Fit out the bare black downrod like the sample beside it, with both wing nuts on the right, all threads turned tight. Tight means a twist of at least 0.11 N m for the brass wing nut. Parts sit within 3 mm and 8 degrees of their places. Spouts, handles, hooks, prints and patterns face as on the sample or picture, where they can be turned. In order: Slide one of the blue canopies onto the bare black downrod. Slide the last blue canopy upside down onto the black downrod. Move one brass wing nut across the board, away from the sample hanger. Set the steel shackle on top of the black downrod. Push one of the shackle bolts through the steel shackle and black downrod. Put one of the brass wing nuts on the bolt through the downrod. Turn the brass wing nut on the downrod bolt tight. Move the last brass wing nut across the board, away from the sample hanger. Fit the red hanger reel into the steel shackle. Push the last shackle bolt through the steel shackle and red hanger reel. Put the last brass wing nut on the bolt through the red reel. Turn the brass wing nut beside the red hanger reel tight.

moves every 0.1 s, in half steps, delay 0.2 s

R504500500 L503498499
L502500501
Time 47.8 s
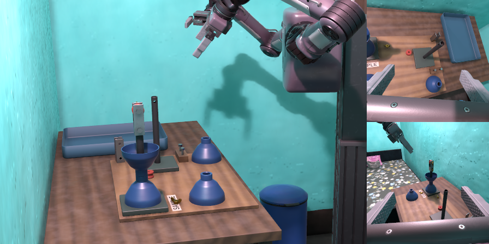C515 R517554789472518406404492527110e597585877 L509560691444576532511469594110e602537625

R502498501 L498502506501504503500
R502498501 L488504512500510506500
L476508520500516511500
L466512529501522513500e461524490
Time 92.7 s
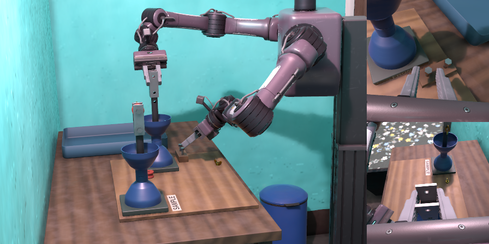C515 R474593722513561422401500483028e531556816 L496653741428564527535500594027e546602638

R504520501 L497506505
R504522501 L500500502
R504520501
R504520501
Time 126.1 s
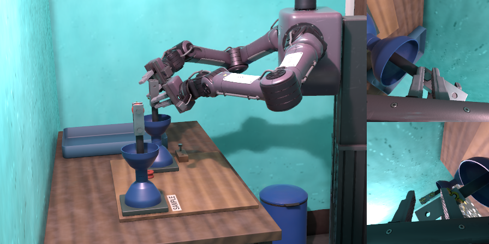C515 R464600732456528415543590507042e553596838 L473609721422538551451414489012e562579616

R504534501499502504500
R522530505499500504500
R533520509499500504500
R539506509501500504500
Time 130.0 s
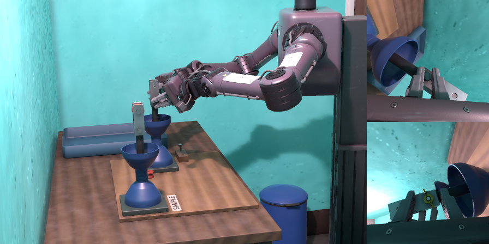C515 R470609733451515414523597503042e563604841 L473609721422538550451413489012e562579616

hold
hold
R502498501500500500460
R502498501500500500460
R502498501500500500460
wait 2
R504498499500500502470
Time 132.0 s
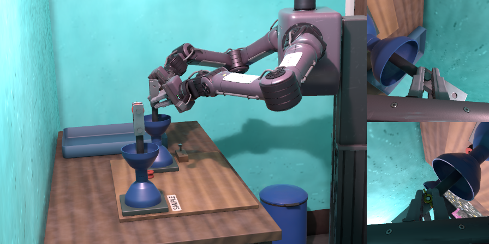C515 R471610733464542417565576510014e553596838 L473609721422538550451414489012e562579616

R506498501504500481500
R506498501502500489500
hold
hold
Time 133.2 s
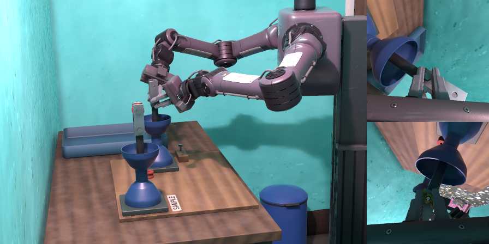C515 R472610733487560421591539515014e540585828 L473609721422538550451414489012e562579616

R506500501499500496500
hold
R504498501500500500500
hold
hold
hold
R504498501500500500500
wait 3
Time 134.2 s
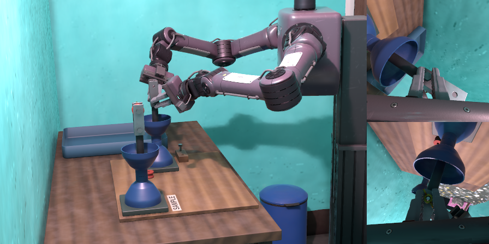C515 R472610733488561421591539515014e540585828 L473609721422538550451414489012e562579616

R504498501500500500528
hold
hold
hold
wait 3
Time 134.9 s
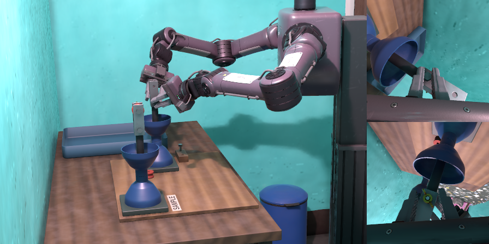C515 R472610732488561421591538516042e540585828 L473609721422538550451413489012e562579616

R503498503
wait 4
R502498501500500498500
R505498503499500496500
R505498503
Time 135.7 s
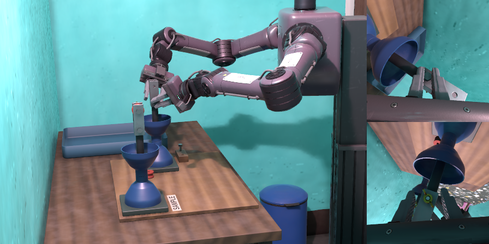C515 R472610733488561421591538515042e540585828 L473609721422538550451413489012e562579616

hold
hold
R502498501500500500506 L502498501500500500515
hold
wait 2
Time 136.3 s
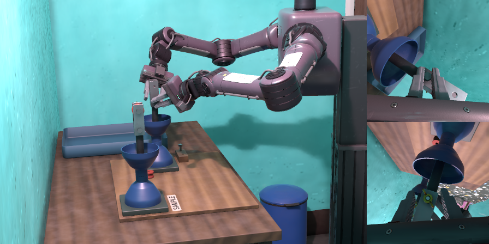C515 R472610733489561421592537515042e540585828 L473609721422538550451414489012e562579616

hold
hold
hold
R507488515 L515492494
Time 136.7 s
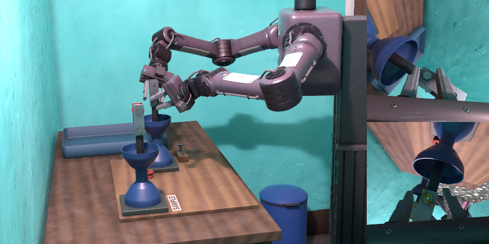C515 R472610733489561421592537515048e540585828 L473609721422538550451414489027e562579616

R512474534 L533484484
R531464546e519478545 L549476474
R564462545e534486560 L560470468
R583466540e545502560 L556472469
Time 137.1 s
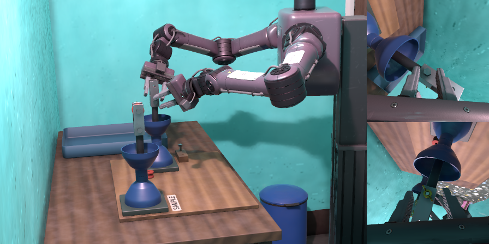C515 R474605739489561421592537515048e542582833 L479606717422538550451414489027e568573612

R592470534 L542480476
R578476525 L524488488
R555486518 L507496496
R531492511
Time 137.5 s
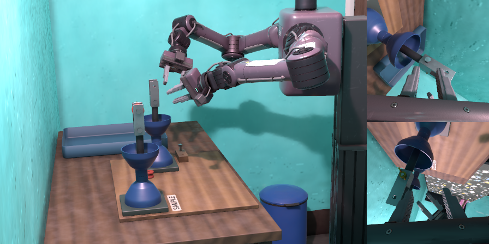C515 R493599746488561421592537515048e553583846 L489602712422538550451413489027e578563609

R513496503
hold
hold
hold
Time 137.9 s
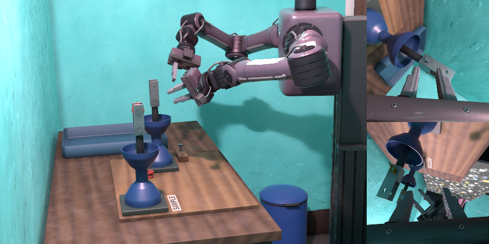C515 R497598747489561421592537515048e555584848 L488602712422538550451414489027e578563609

hold
B500501501
B499505509
B496513522
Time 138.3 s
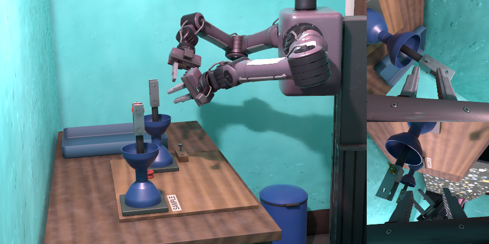C515 R497598747489561421592537515048e555584848 L488602711422538550451414489027e578563609

R503498495500500500500 B494522536
B492530548
B489536558
B488539565
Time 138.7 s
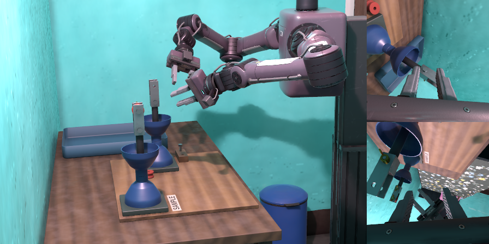C515 R498598727497560420590537525048e546584832 L493602690417538542452413484027e594563596

B487542570
B486542571
B487541569
B488538564
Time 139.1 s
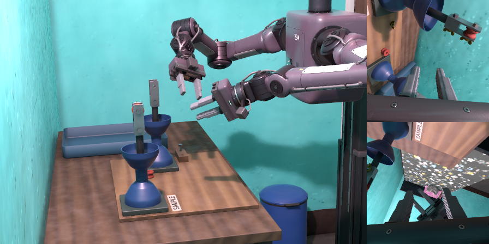C515 R507598682514560422582536543048e532584797 L511602646410538523457414474027e628563576

B490534557
B492528547
B494521535
B496513521
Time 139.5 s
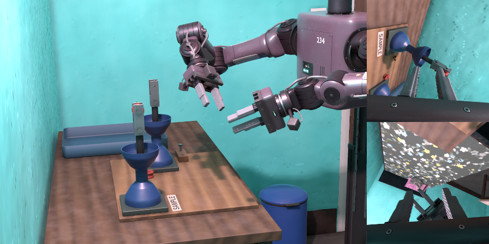C515 R523598648528561426573536558048e526584765 L533602612408538507462414467027e660563566

B499505508
hold
hold
hold
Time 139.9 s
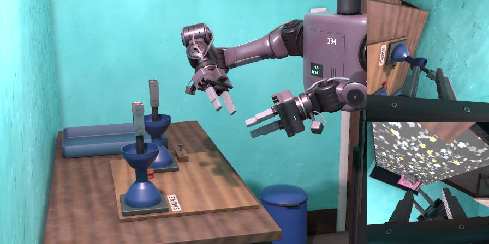C515 R527598642531561427571537560048e526584759 L538602607407538503464413466027e667564564

hold
hold
hold
hold
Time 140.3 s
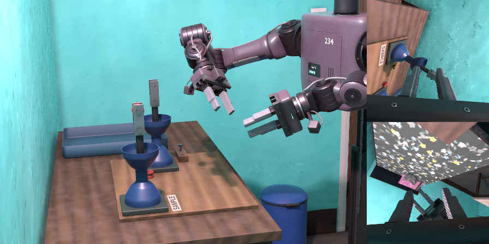C515 R527598642531560427571537560048e525584758 L538602606407538503464414465027e667563564

hold
R486516512501500504500
R471534520502500513500
R454548527507498532500
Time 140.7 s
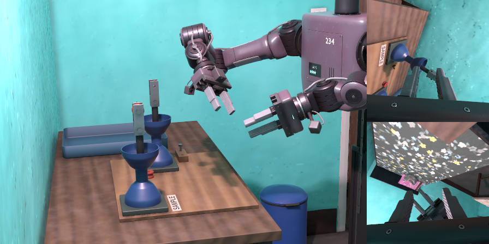C515 R525599642530561427571537560048e526584759 L538602606407538503463414465027e667563564

R443554532512496548500
R441556534518496556500
R441558534521494559500
R441556534523492558500
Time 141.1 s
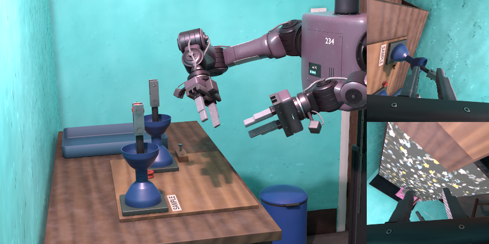C515 R513611649510574433554552566048e526581763 L538602607407538503463414466027e667563564

R443554534527490555500
R442552536531490554500
R442552536534490553500
R443550534537490550500
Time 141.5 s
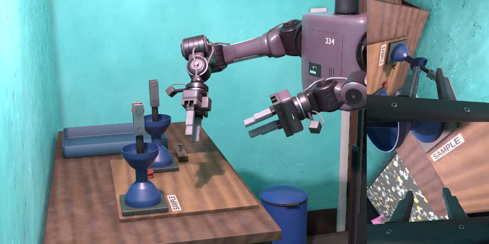C515 R500624656480584450525554580048e526579762 L538602607407538503463414466027e667563564

R443550534540490546500
R444550537542490545500
R444548537544490541500
R442550538545490537500
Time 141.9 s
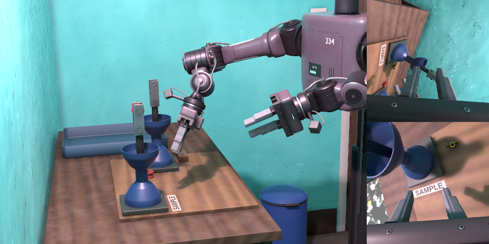C515 R486636664452583473501532595048e524580757 L538602606407538503463414465027e667563564

R440554537542492532500
R443558528527496521500
R446558516512500510500
R457546509
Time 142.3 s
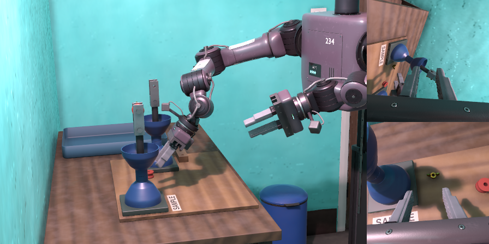C515 R473648671434575493491501600048e523581752 L538602606407538503463414465027e667563564

R472532504
R487516500
hold
hold
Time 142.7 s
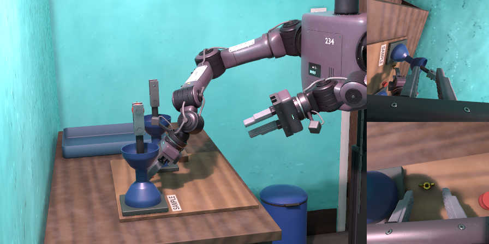C515 R465656672433574494491500600048e523583751 L538602607407538503463414466027e667563564

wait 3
R502498501
hold
hold
R502500501
hold
hold
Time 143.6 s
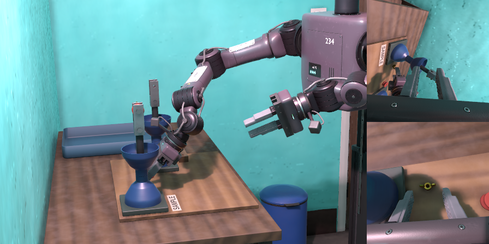C515 R466656671433574494491500600048e523583751 L538602607407538503463414465027e667563564

R487512500
R475528498
R472532497500498500500
R473528498
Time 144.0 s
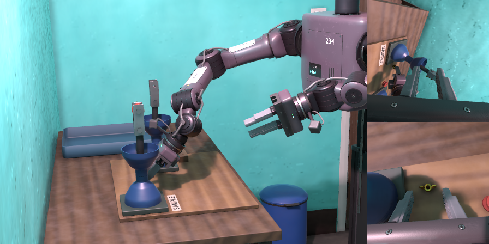C515 R463659671433574494491500600048e523583749 L538602607407538503464414466027e667563564

R479522500
R487514500
R495506503
hold
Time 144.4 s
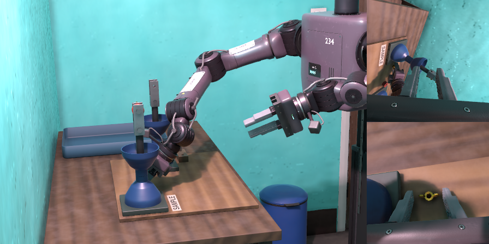C515 R458665670433574494490500600048e523584746 L538602606407538503463414465027e667563564

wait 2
R502498501500500500460
R502498501500500500460
R501498503500500500460
hold
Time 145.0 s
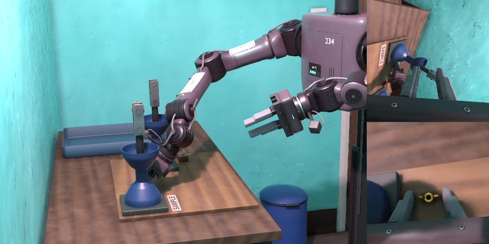C515 R458665670434574494490500600048e523584746 L538602606407538503463414465027e667563564

R501498503500500500462
hold
R501486503e496488494
R503462503e495482503
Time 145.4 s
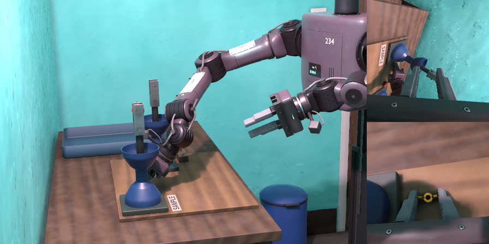C515 R457665670434574494490500600034e523584746 L538602607407538503463414465027e667563564

R513454519
R532468544
R546482565500496500500
R556492581500490500500
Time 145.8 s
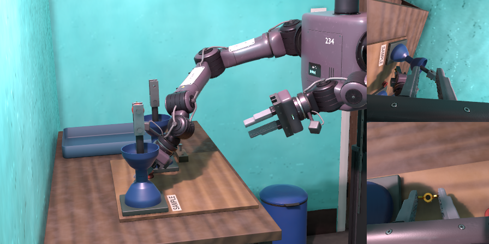C515 R461657675434574494490500600034e523581752 L538602606407538503463414465027e667563564

R562496587501486498500
R566496588499486497500
R567498586501486498500
R565498586500484500500
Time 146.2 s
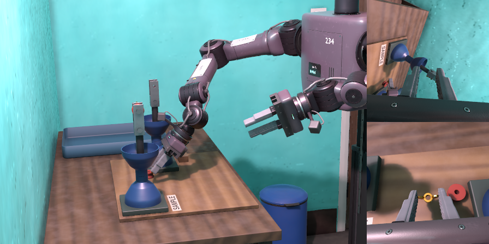C515 R474656693435575487481500598034e531576775 L538602607407538503463414466027e667563564

R563496585500484500500
R565496586500486500500
R564496588500486500500
R564498588500484500500
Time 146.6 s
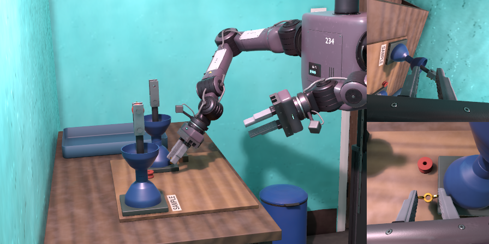C515 R489655713437575480470500595034e548568796 L538602607407538503463414466027e667563564

R565496586499484502500
R565494586499486502500e608452543
R565496586499486502500e606450530
R563496585497486501500
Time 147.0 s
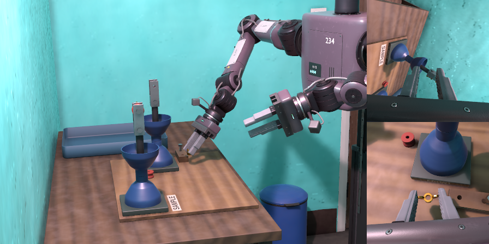C515 R503655732440575473459500591034e572558809 L538602607407538503463414466027e667563564

R561500585500488500500
R557502577500490500500
R544514558
R523528533
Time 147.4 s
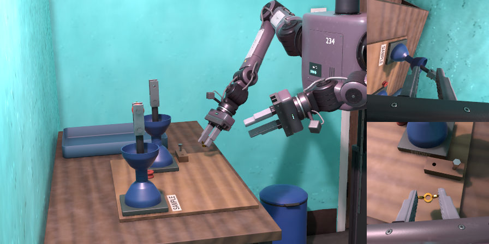C515 R517655750442574467451500587034e591545810 L538602607407538503464413466027e667563564

R508528513e489514503
R503514503
hold
hold
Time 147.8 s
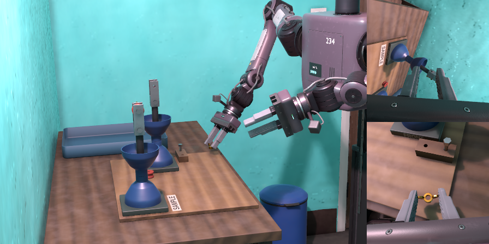C515 R519660755442574466450500587034e590546810 L537602607407538503463414466027e667564564

hold
hold
hold
R501498498
hold
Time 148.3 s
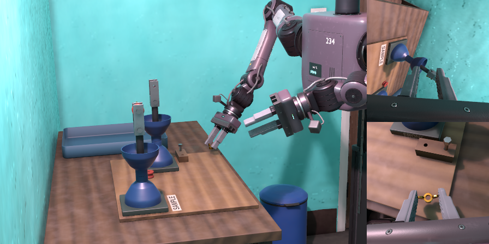C515 R520660755442574467450500587034e590546810 L538602607407538503463413466027e667563564

hold
hold
R502514501
R502528501502498501500
